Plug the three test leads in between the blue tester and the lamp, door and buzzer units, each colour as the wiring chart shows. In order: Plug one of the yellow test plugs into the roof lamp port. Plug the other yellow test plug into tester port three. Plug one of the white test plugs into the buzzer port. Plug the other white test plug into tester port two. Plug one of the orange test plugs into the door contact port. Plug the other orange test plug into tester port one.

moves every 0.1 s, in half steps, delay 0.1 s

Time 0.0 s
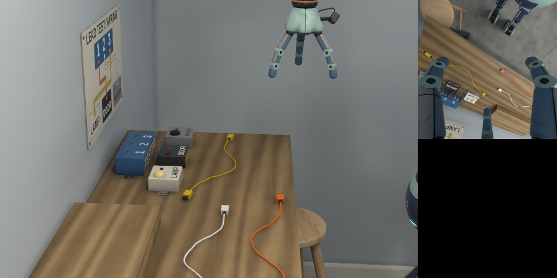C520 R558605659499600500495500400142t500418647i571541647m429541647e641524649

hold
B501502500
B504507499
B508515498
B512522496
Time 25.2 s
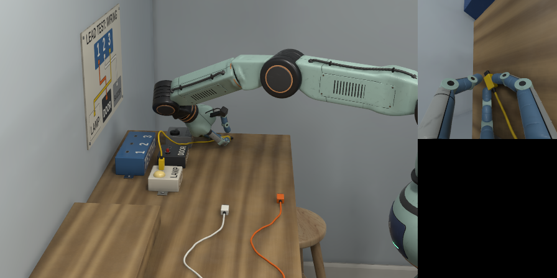C520 R512671727562560551453580462021t500482646i516508646m483508646e548609659

Rt500505500m497504500
Rt500505500
Rt500506500
Rt500505500
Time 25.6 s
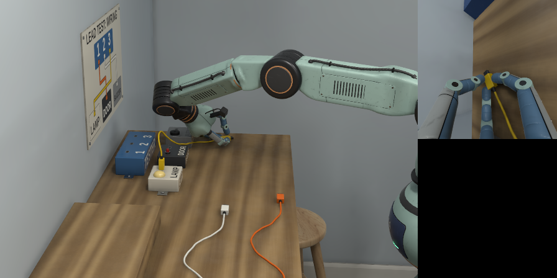C520 R512672727562560551453580462017t500487647i517508645m484507646e548609659

Rt500505500
Rt500504500i501503501m499503501
Rt500503498i497500499m504500499
Rt500506496i492497497m509497497
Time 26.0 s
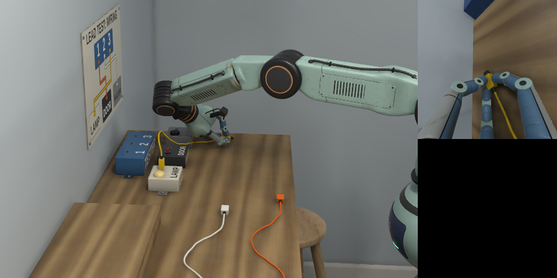C520 R512672727562560551453580462013t500493647i517508645m483508646e548609659

Rt500504497i494498498m506498498
R500504500t500505497i494498498m506498498
Rt500505497i493498497m507498497
Rt500506497i492497497m508497497
Rt500507496i491497496m509497496
Rt500508496i490496496m510496495
hold
R500500500
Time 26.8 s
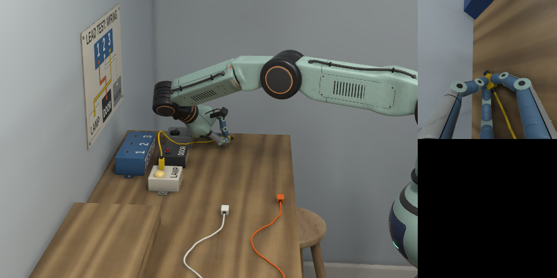C520 R512672727562560551453580462009t500494645i515507645m486506645e548609659

R500496500
R500480500500500504500
R496464498499502513500t500506497i489495495m510496495
R484448492498504528500t500503498i488495494
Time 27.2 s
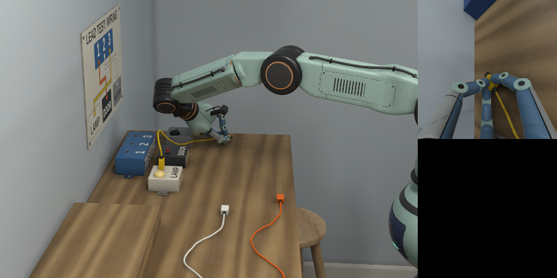C520 R512668727559563550449578462007t500497644i515507645m486506645e549603659

R467444485497508540500
R446450478494512550500m510497495
R436464473492514556500t500503499
R430472470491514558500
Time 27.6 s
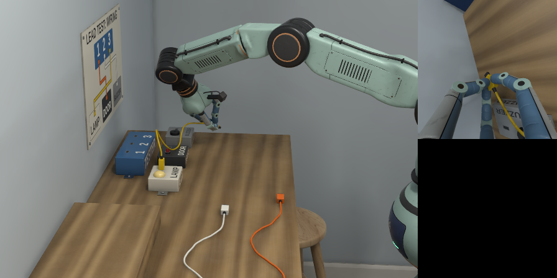C520 R503659723541579545426558465007t500497644i515507645m486506644e551590658

R430474470489514557500
R430474470486516555500
R430476470484518554500i488496494m511498496
R430478470484518554500t500502499
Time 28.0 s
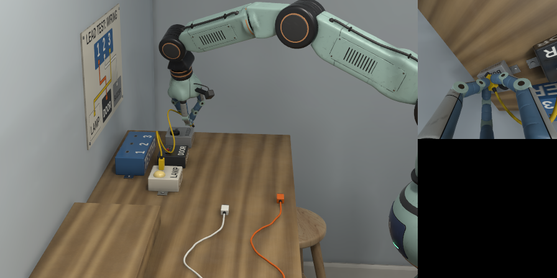C520 R485653715505594533405514473007t500497645i515507645m486506644e556576656

R430476470481518555500
R432476471479518554500m511497495
R432478471478516554500
R430482470474516552500i487496494
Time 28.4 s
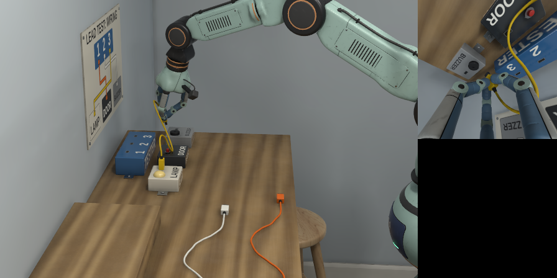C520 R468648708470593521405473487007t500497645i515507645m486506645e560569655

R434488472474514547500t500506497i489496495m510496495
R444506479479512541500
R456524486484508530500
R472534494491504516500
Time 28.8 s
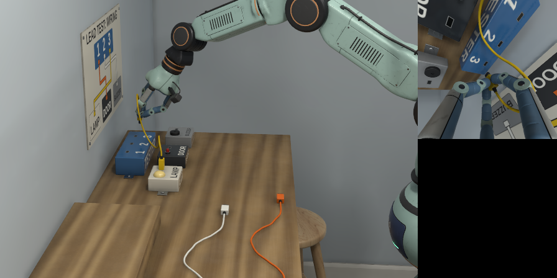C520 R456647703448584511415447501006t500498644i515507645m486506645e561568655

R486534498i489495495
R496522498
R500506500499498502500
Rm511496495
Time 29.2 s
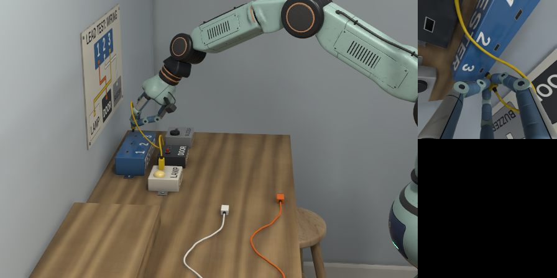C520 R453652702444582509417444503006t500498644i515507646m486506645e559572656

hold
R500502500
R500504500502502496500
R501506498503504493500
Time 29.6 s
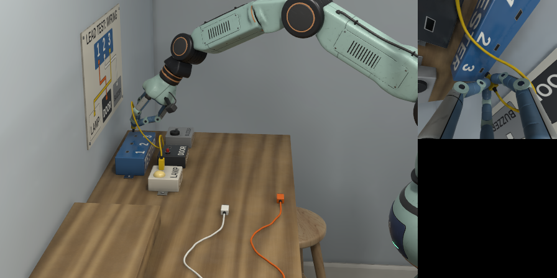C520 R454653702444582509418444503006t500498644i515507646m487506645e559572657

R501506498503504493500
R503506499503502493500
R503506499504502491500
R502506501504502491500
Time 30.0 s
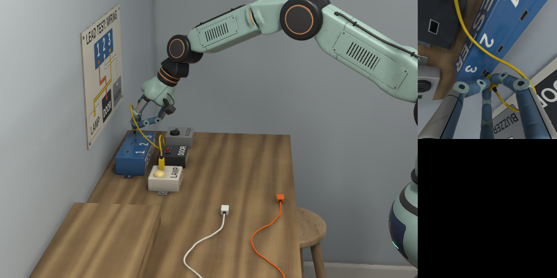C520 R454654702450586513414449504006t500498644i515507646m487506645e558573655

R500508500504502495500
R500508500
R502508501
R502508501
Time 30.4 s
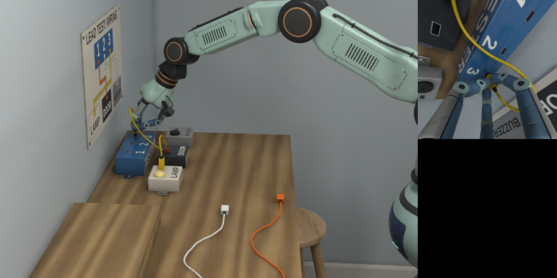C520 R454656702452586515413451504006t500498644i515507646m487506645e557574655

R500508500
R500508500
R500508500
hold
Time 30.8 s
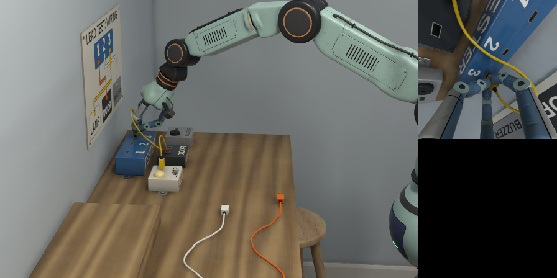C520 R455657702451586515413450503006t500499644i515507646m487506645e557575655

hold
R499506502t500508495i484492491m515493492
R499508502t500509494i483492490m516492491
R498510499
R499512497
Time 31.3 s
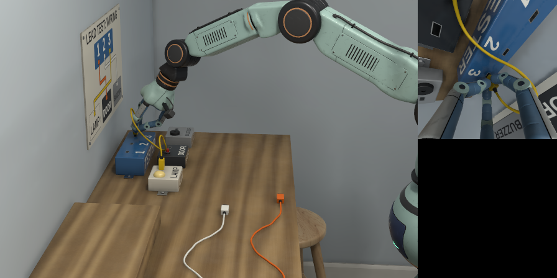C520 R455657702451586515413450503005t500499644i515507645m487506645e557575655

R499514497
R500514500
R499514502
hold
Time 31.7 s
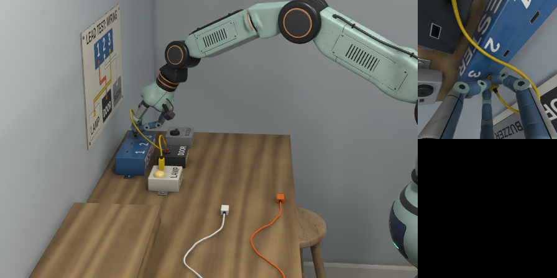C520 R455657702451586515413450503004t500500643i514507645m487506645e557575655

hold
R497502501500500500500
hold
hold
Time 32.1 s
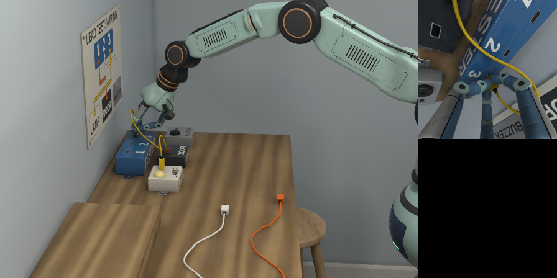C520 R454657702451586515413450503004t500500643i515507645m487506645e557575655

hold
R500500500
hold
hold
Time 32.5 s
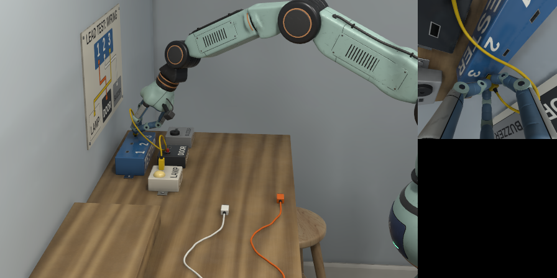C520 R454657702451586515413450503004t500500643i515507645m487506645e557575655

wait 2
Rt500505497i486493493m514494493
Rt500493501i494498498m505499498
Rt500481503i503503501m496504501
Rt500479503i505505501m493506501
Rt500483502i505506501m493507501
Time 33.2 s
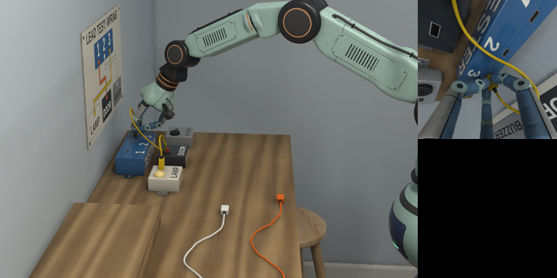C520 R454657702451586515413450503010t500493644i515507646m486506645e557575655

Rt500492501i505504501m495504501
Ri502501501m498501501
hold
R500500500496500498500i499499500
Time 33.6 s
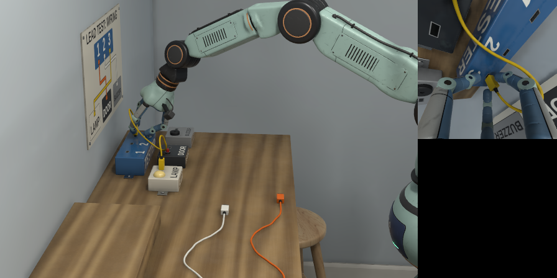C520 R454657702451586515413450503031t500478646i521512647m479512646e557575655

R497498501493498497500
R495492502488498497500m501500500
R497484501488498497500
R496478500489498499500
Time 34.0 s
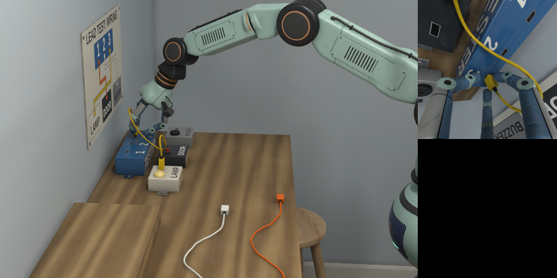C520 R454656702453588509412452506030t500477647i520511647m480512647e556578657

R496480500489498499500
R497486501492498498500
hold
hold
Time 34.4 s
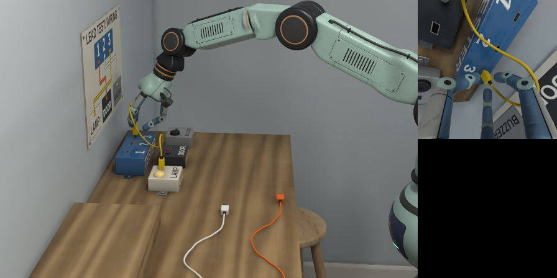C520 R453652702454589504412454507030t500477647i520511647m480512647e556580659

Rt500501500i499499500m501499500
Rt500512500i489494500m510494500
hold
Rt500503500i497499499m502498499
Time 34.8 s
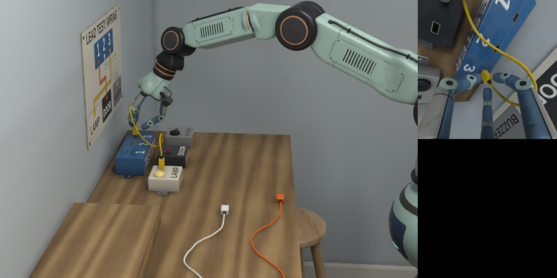C520 R453652702454589503412454507020t500482647i516509647m484509647e556580659

Rt500507497i490494495m511494495
Rt500502499i497498499m502499499
Rt500510496i489493495m511494495
Rt500510496i487493493m513493493
